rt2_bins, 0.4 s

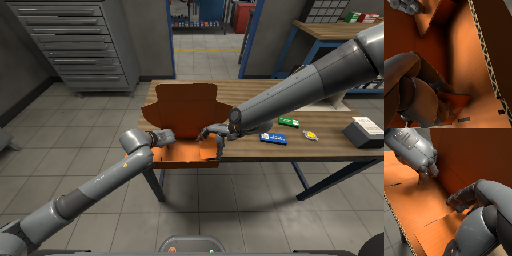R 454 -68 901, -24 25 -94, 81 58 -5, 96, tips 16 -9 123, 29 104 124, 6 106 125, -18 107 121. L 522 121 836, 46 17 -87, -42 91 -4, 0, tips 13 -41 123, 24 -53 125, 6 -53 123, -14 -42 56. Base. Head 0 49. Camera 124 1 1391, 66 0 -75, 0 -100 0

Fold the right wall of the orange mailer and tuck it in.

0 132 119 131 92 132 162 0 128 127 128 128 128 128 128 128 128 128 128 128 128 128 128 128 128 128 255 128 128 128 128 128 128 128 128 128 128 128 128 128 128 128 128 128
